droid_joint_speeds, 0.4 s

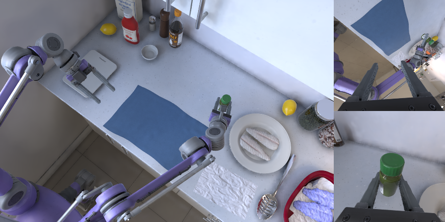R joints 20 36 87 61 38 110, 758 -330 75, 86 24 -46, 27 -96 1, 42. L joints 2 4 59 46 80 -129, 428 26 258, 7 -70 -71, 87 -31 39, 60. Torso joints 193. Camera 225 -373 1108, 31 20 -93, 59 -81 3

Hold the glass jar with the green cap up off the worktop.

[-0.11, -0.60, 0.31, 0.21, 0.09, -0.45, 0.60, -0.40, 0.22, -0.31, -0.57, -0.33, -0.08, 0.25, 0.000]
